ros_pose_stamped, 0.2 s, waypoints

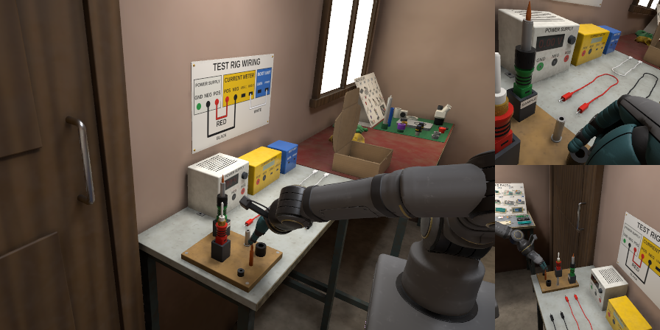R 449 30 96, 49 4 -87, 9 -100 0, 10, tips 13 24 104, 13 55 105, 5 37 62. Base. Camera 206 676 559, 36 -85 -38, -91 -40 5
pose: {position: {x: 0.4495, y: 0.0305, z: 0.0960}, orientation: {x: -0.966, y: -0.043, z: -0.253, w: 0.011}}
gripper: {position: 0.0098}
thumb: {thumb_x: 0.0125, thumb_y: 0.0237, thumb_z: 0.1042}
index: {index_x: 0.0128, index_y: 0.0552, index_z: 0.1051}
middle: {middle_x: 0.0055, middle_y: 0.0370, middle_z: 0.0621}
base: {forward: 0.0000, left: 0.0000, turn_left: 0.000}

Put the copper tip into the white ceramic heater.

pose: {position: {x: 0.4490, y: 0.0308, z: 0.0721}, orientation: {x: -0.966, y: -0.042, z: -0.253, w: 0.011}}
gripper: {position: 0.0099}
thumb: {thumb_x: 0.0127, thumb_y: 0.0239, thumb_z: 0.1042}
index: {index_x: 0.0127, index_y: 0.0554, index_z: 0.1051}
middle: {middle_x: 0.0054, middle_y: 0.0369, middle_z: 0.0621}
base: {forward: 0.0001, left: 0.0001, turn_left: 0.000}
